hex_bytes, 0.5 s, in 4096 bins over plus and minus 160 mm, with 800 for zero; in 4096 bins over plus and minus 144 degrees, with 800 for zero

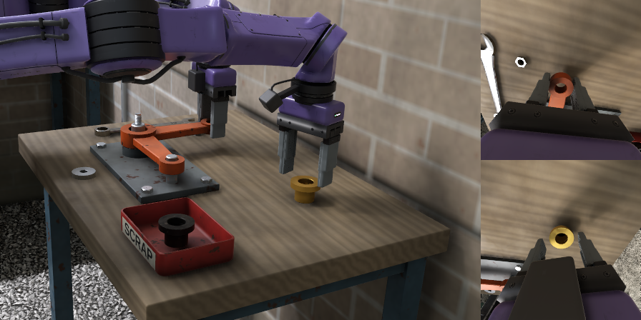R 125 399 1014, 0 100 0, 76 0 -65, 66. L -36 406 1242, 0 100 1, 49 1 -87, 42. Base. Camera 450, 2 35 93, 100 -5 0

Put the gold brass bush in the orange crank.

80F80B85B8008008004D1800800800800800800AA4800800800
